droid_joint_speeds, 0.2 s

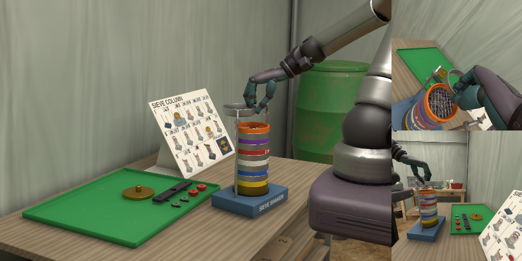R joints 112 29 72 111 32 43 -91, 420 -219 299, 25 10 -96, 88 39 26, 0, tips 15 37 125, 20 53 126, 4 51 124, -13 53 122, -28 49 109. Torso joints 705. Base. Camera -113 1058 551, 48 -84 -23, -87 -50 0

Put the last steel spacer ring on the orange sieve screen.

[0.08, -0.37, -0.39, 0.17, 0.57, 0.32, -0.63, 1.00, 0.000, 0.000, 0.000, 0.000, 0.000, 0.000, 0.000, 0.000, 0.000, 0.000, 0.000, 0.000, 0.000, 0.000, 0.000, -0.001, 0.000, 0.000, 0.00]
